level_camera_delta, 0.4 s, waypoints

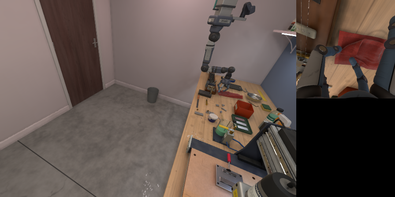R 956 655 1298, 0 100 0, 70 0 -71, 34, tips 0 -25 146, 114 0 129, 0 25 147, -110 0 133. Base. Camera 1503, 5 56 83, 100 -10 0

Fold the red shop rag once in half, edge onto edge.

R500481500500500499500t500500500i500500500m500500499r495500495 B500500500
